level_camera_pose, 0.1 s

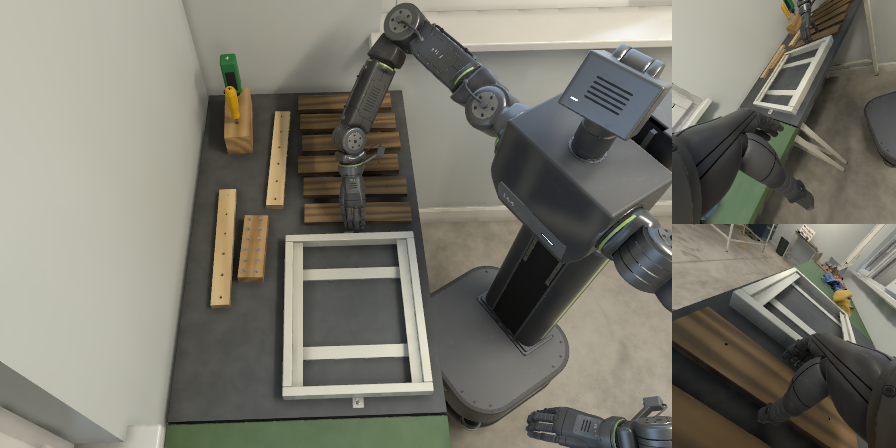R 57 1192 810, 9 100 0, 2 0 -100, 70, tips 13 -2 104, 18 81 105, 3 81 105, -10 81 102, -24 82 89. L 400 1037 227, 0 100 0, 88 0 -47, 81, tips 13 10 103, 18 -89 104, 3 -90 105, -11 -90 102, -24 -88 86. Base. Camera 1993, 0 84 54, 100 0 0
R514798452509600500502500400070t500500500i500500500m500500500r500500500l500500500 L600759307500600500588500453081t500500500i500500500m500500500r500500500l500500500 B500500500

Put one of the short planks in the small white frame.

R514801453509600500502500400070m500499500
